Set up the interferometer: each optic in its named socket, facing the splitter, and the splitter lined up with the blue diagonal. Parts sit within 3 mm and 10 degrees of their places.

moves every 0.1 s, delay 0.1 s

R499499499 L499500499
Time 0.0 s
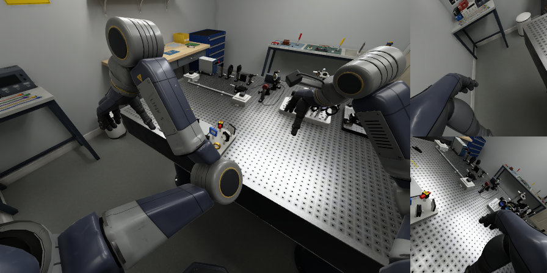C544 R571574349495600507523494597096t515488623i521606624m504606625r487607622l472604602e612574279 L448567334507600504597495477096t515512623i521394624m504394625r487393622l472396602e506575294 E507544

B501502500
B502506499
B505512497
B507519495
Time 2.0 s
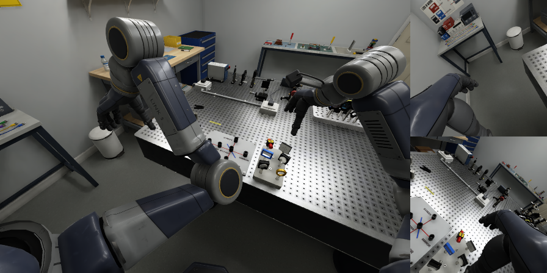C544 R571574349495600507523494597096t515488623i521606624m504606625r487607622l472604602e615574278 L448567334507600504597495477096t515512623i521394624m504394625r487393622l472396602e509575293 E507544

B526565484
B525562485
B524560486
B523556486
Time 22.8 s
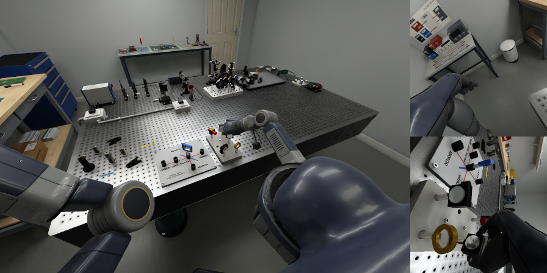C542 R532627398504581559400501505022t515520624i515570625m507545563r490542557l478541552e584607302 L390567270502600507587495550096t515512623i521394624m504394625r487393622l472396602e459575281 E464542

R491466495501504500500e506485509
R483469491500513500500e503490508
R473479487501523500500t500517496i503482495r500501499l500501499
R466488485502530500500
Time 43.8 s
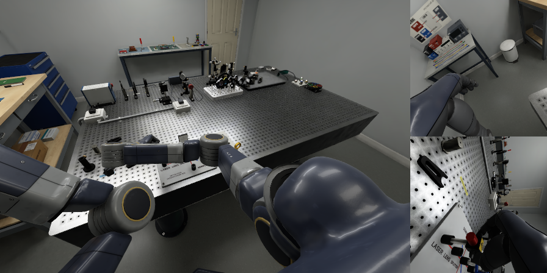C542 R449626362558577526460499592012t514527624i515565625m507545563r490543556l478542551e507589334 L390568270502600507587495550096t515512623i521394624m504394625r487393622l472396602e460576281 E464542

R500506498
R500506498
hold
R500502499
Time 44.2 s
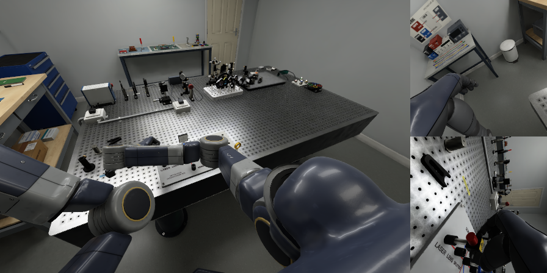C542 R449628362559577526460499592012t514527624i515565625m507545563r490543556l478542551e508590333 L390568270502600507587495550096t515512623i521394624m504394625r487393622l472396602e460576281 E464542

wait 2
Rt502513497i502487496
R500500498t501505499i501495499
Rt500499500i500501500
Rt500498500i500502500
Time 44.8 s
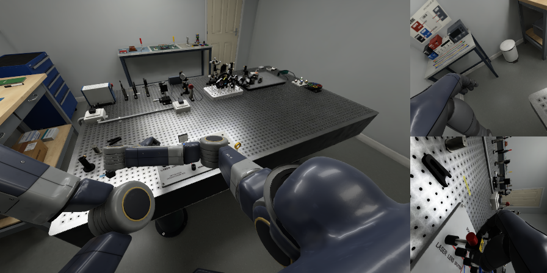C542 R449628362558577526460499592013t514527624i515565625m507545563r490543556l478542551e508591333 L390568270502600507587495550096t515512623i521394624m504394625r487393622l472396602e460576281 E464542

R500500499t500497500i500503500
Rt500496500i500504500
Rt501492500i500508500m500499505r500499502l500499503
Ri500508500m500498507r500498506
Rm499499508r500498504l501498506
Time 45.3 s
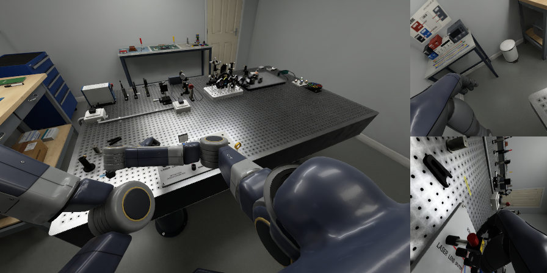C542 R449629362559577526460499592021t514522624i515571625m507545564r490543556l478541552e508591333 L390568270502600507587495550096t515512623i521394624m504394625r487393622l472396602e460576281 E464542

R502499500m499500506r500497504
Rm499500504r500498504l500500503
R501500499m500500503l500500502
Rl500500502
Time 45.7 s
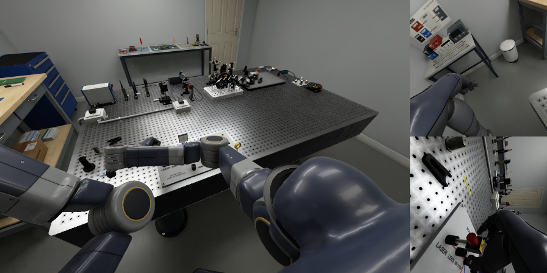C542 R450629362559577526460499592028t514517624i515577625m506544572r490539562l479539557e508591333 L390568270502600507587495550096t515512623i521394624m504394625r487393622l472396602e460576281 E464542

Rr500501502
R498494498t500491500i500509500
R496486497t500490500i500510500
R496479496
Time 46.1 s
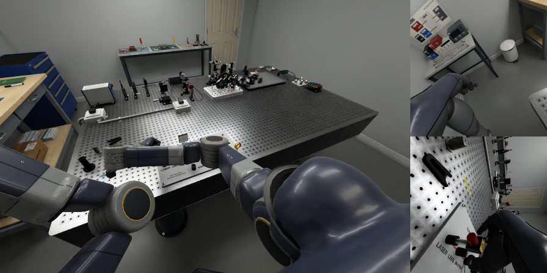C542 R449628362559577526460499592030t514516624i515578625m506543574r490540565l478540559e508590333 L390568270502600507587495550096t515512623i521394624m504394625r487393622l472396602e460576281 E464542

R499474496500499501500
R509473498500496502500
R523477501499491503500e531494514
R535483503497485505500
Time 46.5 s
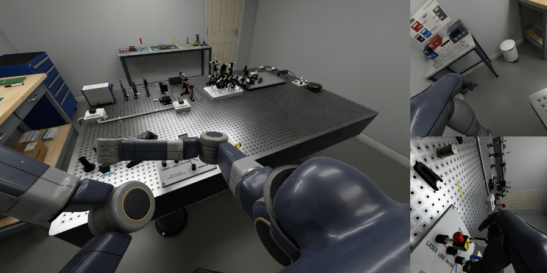C542 R450618361557578528458499591043t515507624i515586625m506543574r490540566l478540559e509587335 L391568270502600507587494550096t515512623i521394624m504394625r487393622l472396602e460576281 E464542

R541489504494478507500
R541493505492473508500
R539495505491471508500
R538496504491471507500e578513481
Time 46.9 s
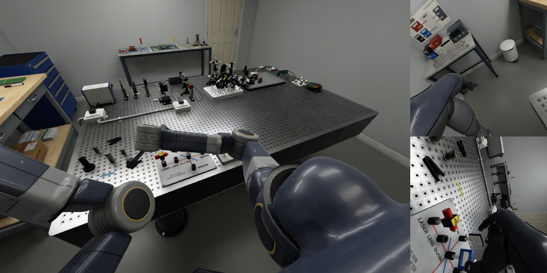C542 R464613364539585536432500573043t515507624i515586625m506543574r490540566l478540559e537590339 L390568270502600507587495550096t515512623i521394624m504394625r487393622l472396602e460576281 E464542

R537497505490471506500e571509475
R536498506489471505500
R536499507488470504500
R536499508488470503500
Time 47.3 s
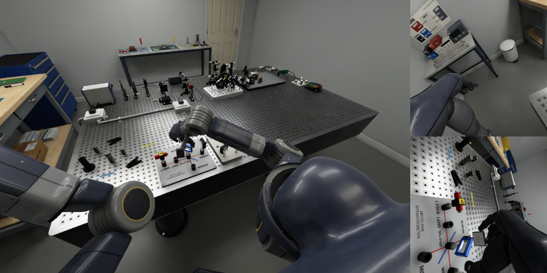C542 R479612366514593534407501537043t515507624i515586625m506543574r490540566l478540559e567595329 L390568270502600507587495550096t515512623i521394624m504394625r487393622l472396602e459576281 E464542

R536499508488470502500
R535500507488470500500
R534500506488470498500
R534500506488470497500
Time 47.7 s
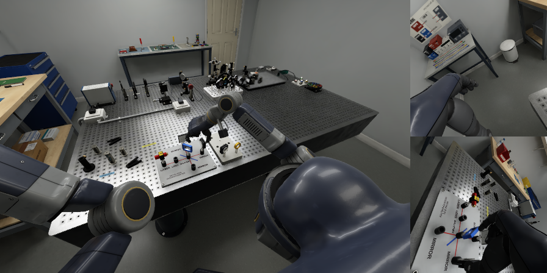C542 R494613369499598520400500493043t515507624i515586625m506543574r490540566l478540559e577594323 L390567270502600507587495550096t515512623i521394624m504394625r487393622l472396602e459576281 E464542

R534501507488470496500
R537502507490472495500
R540504507492476495500e495474514
R537506505495484496500e503472509
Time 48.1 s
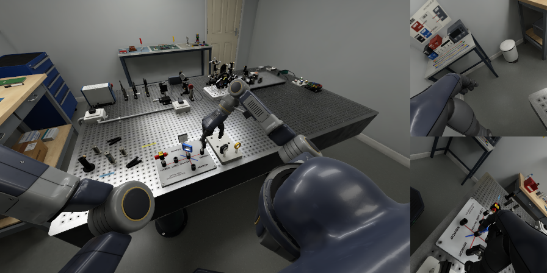C542 R510613372499600502412500452043t515507624i515586625m506543574r490540566l478540559e574587328 L390568270502600507587495550096t515512623i521394624m504394625r487393622l472396602e459576281 E464542

R528508503498492497500e507479502
R516508501e505489500
R506504500500499499500e501495501
hold
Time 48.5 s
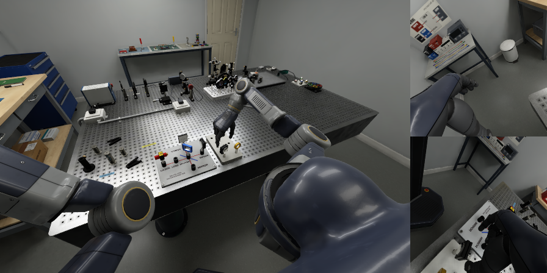C542 R522617374502600497421500439043t515507624i515586625m506543574r490540566l478540559e576578330 L390568270502600507587495550096t515512623i521394624m504394625r487393622l472396602e459576281 E464542

hold
R499499498
hold
hold
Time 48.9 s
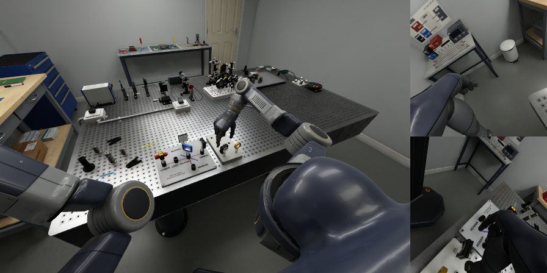C542 R523617374503600497421501438043t515507624i515586625m506543574r490540566l478540559e576577330 L390567270502600507587495550096t515512623i521394624m504394625r487393622l472396602e459575281 E464542

R499499497
hold
hold
hold
R500506499t500507500i500494500
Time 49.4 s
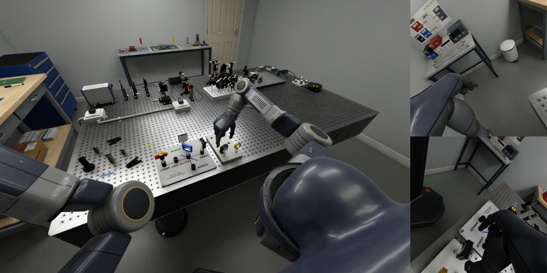C542 R522617374503600497421501438043t515507624i515586625m506543574r490540566l478540559e576578330 L390567270502600507587495550096t515512623i521394624m504394625r487393622l472396602e459575281 E464542

R500513499
R500521499i500494500
R500525499t500504500i500495500
R500521498t500503500i500495500
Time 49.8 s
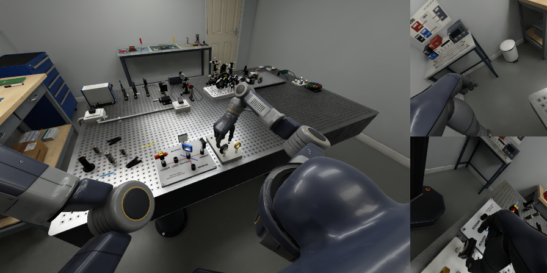C542 R523622374503600497421501438034t515513624i515581625m506543574r490540566l478540559e576581329 L390567270502600507587495550096t515512623i521394624m504394625r487393622l472396602e459575281 E464542

R499514498t500503500i500495500
R500506498t501504500i500495500
Ri500496500
Rt500504500i500496500
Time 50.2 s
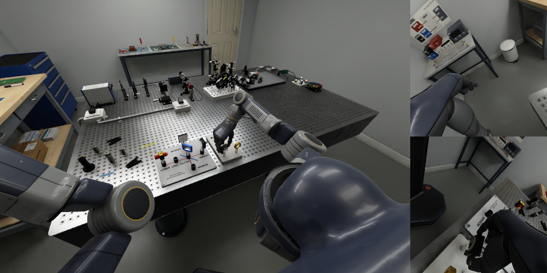C542 R523629374503600497421501438027t515517624i515574625m506543574r490540566l478540559e575584328 L390567270502600507587495550096t515512623i521394624m504394625r487393622l472396602e459575281 E464542

Rt500503500i500496500
Rt500504500i500496500
Rt500500501i500499500
Rt501506499i501494499m500500499r500500499l501500499
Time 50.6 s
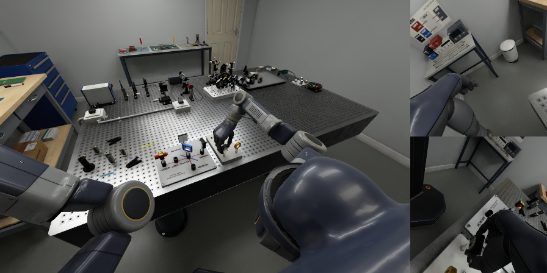C542 R523629374503600497421501438023t515519624i515572625m506543574r490540566l478540559e575584328 L390567270502600507587495550096t515512623i521394624m504394625r487393622l472396602e459575281 E464542

Rt501513498i502488497m500500497r500500497l501500497
Rt501517496i502484496
Rm500500497r500500497
R499498498t501517496i501484496m500500497r500500497l500500498
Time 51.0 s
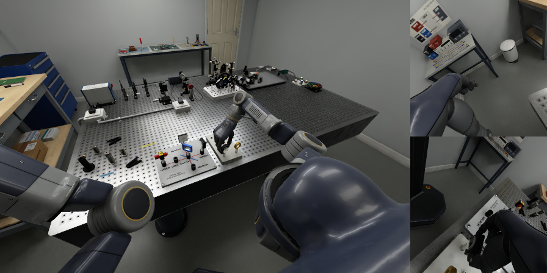C542 R523629374503600497421501438021t515521624i516571625m506543571r490540563l479540557e575584328 L390567270502600507587495550096t515512623i521394624m504394625r487393622l472396602e459575281 E464542

R499490498m500500497l500500498e500493502
R499480498500501500500i502483496m500500497r500500497l500500498e501489503
R497472497500506500500m500500497r500501497l500501498e504489501
R493468496500513501500e508491498
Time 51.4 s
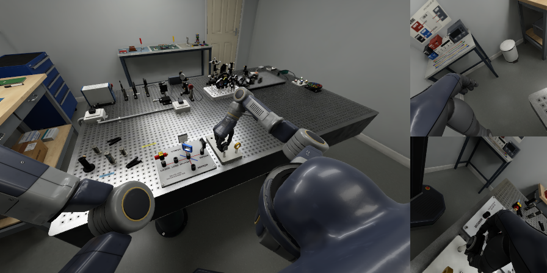C542 R522624374503600497420501440021t515521624i515571625m506544568r490540560l479540554e576582329 L390568270502600507587495550096t515512623i521394624m504394625r487393622l472396602e459576280 E464542

R490473495500523501500t501516497m500500497r500501498l500501498
R488482494500532500500
R489490494500537500500
R489493494500539501500i502484496m500501498r499501499l500501498e520509477
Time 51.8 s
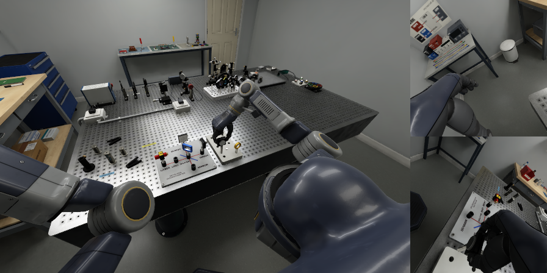C542 R518615373502600497403501474021t515521624i515570625m506544564r490541557l478541552e582581324 L390567270502600507587495550096t515512623i521394624m504394625r487393622l472396602e459576281 E464542

R490495494500539501500e520505477
R490497493500538501500
R489498493501539501500r500501499
R489498492501539500500
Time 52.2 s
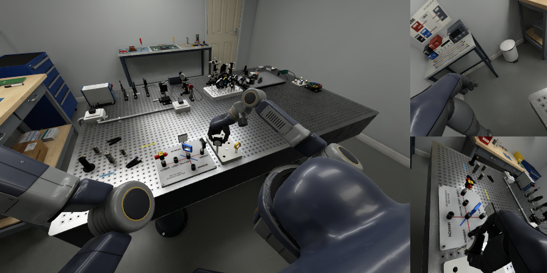C542 R513614371499600497405500531021t515521624i515570625m506545563r490542557l478542551e590584315 L390567270502600507587495550096t515512623i521394624m504394625r487393622l472396602e459576281 E464542

R489498492500539500500
R490498492500539500500e502493501
R489499492500538500500e496491510
R489499492501538500500
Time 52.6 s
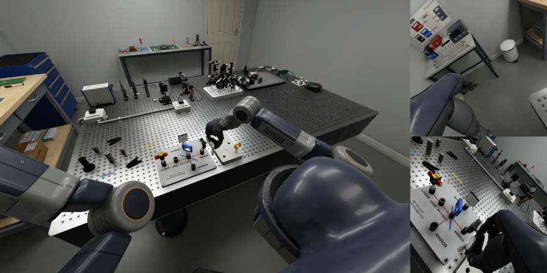C542 R509613368498600499438500578021t515521624i515570625m506545563r490542556l478542550e593584311 L390568270502600507587495550096t515512623i521394624m504394625r487393622l472396602e459576281 E464542

R488499492501539500500
R488498492500539500500
R488498492500539500500
R488499492500539500500e456491537
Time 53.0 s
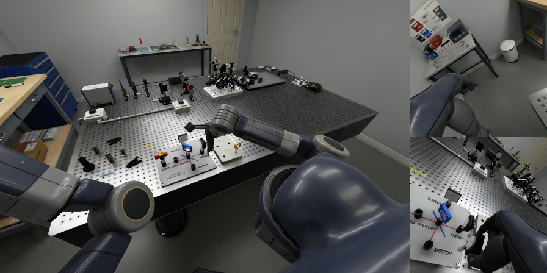C542 R504613365498600500490499599021t515521624i515570625m506545563r490542556l478542550e585582321 L390567270502600507587495550096t515512623i521394624m504394625r487393622l472396602e459576281 E464542

R488499491500539499500e455477537
R488499491500539499500e453465534
R487499491500539499500e451461529
R486499492500539499500e450457523
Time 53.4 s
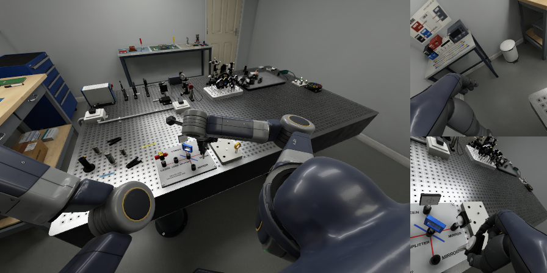C542 R498614361499600502552499585021t515521624i515570625m506545563r490542556l478542550e562569339 L390568270502600507587495550096t515512623i521394624m504394625r487393622l472396602e459576281 E464542

R483498491500538499500e450452516 Le499501500
R482498490500536500500e451457509
R480502490500530500500e457472504
R481507490500522500500e463486501
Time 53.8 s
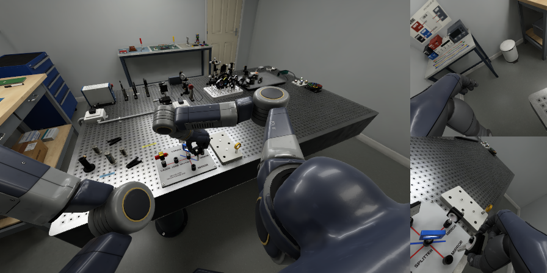C542 R492614358501600502585498552021t515521624i515570625m506545563r490542556l478542550e546555344 L390568270502600507587495550096t515512623i521394624m504394625r487393622l472396602e460576280 E464542

R488512493500512500500e476493500
R495514497e490496500
R500510499e496498500
R501503498e498500500
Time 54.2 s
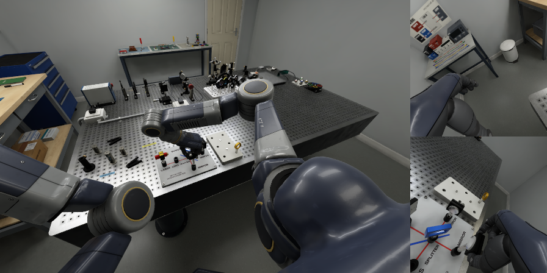C542 R487619357502600502592498538021t515521624i515570625m506545563r490542556l478542550e535550344 L390568270502600507587495550096t515512623i521394624m504394625r487393622l472396602e460576281 E464542

Re499500500
hold
hold
R499501499e498499500
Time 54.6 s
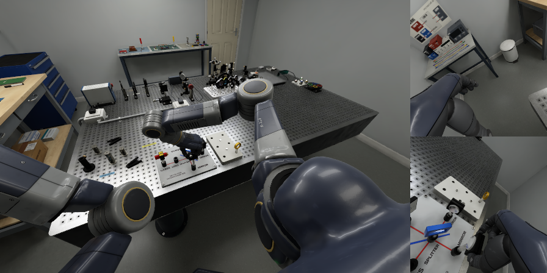C542 R487620356502600502592498539021t515521624i515570625m506545563r490542556l478542550e535550344 L390568270502600507587495550096t515512623i521394624m504394625r487393622l472396602e459576281 E464542

R499503498e495495499
R499504498e495496499
R499504498e498500500
R500505499e497499500
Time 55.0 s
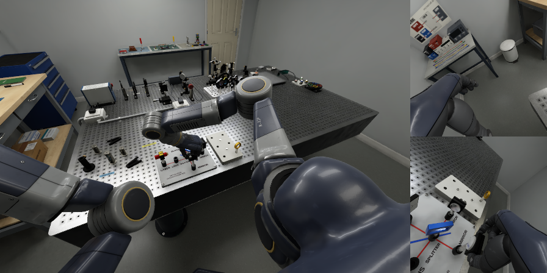C542 R487621356502600502592498539021t515521624i515570625m506545563r490542556l478542550e534548344 L390567270502600507587495550096t515512623i521394624m504394625r487393622l472396602e459576281 E464542

R500505499e498499500
R500504498t502517496r500501500e498500500
R500505498e498500500
R500505498e495497499
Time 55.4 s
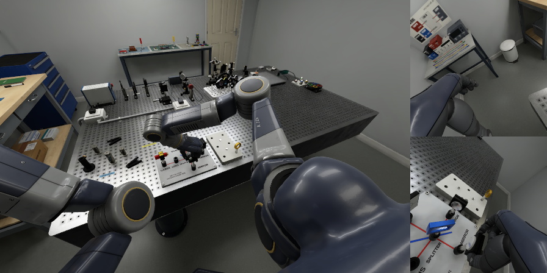C542 R487624356502600502592498539021t515521624i515570625m506545563r490543556l478542550e533548344 L390568270502600507587495550096t515512623i521394624m504394625r487393622l472396602e459576281 E464542

R500504498e495497499
R500504498e497500500
R500504499e497500500
R500505499e497500500
